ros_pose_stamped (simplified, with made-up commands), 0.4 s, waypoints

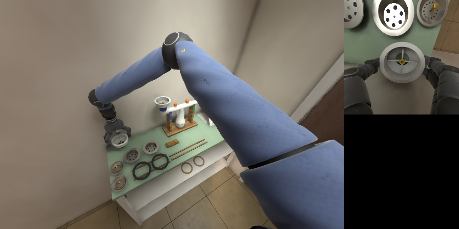R 707 278 85, 0 0 -100, -45 89 0, 99, tips 0 -63 177, 15 58 178, -15 58 178. Base. Head -8 38. Camera 144 -11 719, 78 -11 -62, -13 -99 0
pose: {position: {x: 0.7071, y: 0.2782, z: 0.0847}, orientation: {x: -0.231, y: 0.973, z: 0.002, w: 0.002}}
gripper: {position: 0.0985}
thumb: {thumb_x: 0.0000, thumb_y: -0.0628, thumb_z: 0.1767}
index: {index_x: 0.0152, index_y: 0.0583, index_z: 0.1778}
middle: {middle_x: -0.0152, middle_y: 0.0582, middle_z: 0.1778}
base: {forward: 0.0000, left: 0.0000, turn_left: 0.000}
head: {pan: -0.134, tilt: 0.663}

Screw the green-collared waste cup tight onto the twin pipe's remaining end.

pose: {position: {x: 0.6926, y: 0.2012, z: 0.1444}, orientation: {x: -0.556, y: 0.831, z: 0.002, w: 0.003}}
gripper: {position: 0.0828}
thumb: {thumb_x: 0.0000, thumb_y: -0.0508, thumb_z: 0.1767}
index: {index_x: 0.0152, index_y: 0.0483, index_z: 0.1778}
middle: {middle_x: -0.0152, middle_y: 0.0482, middle_z: 0.1778}
base: {forward: -0.0001, left: 0.0000, turn_left: 0.000}
head: {pan: -0.132, tilt: 0.663}
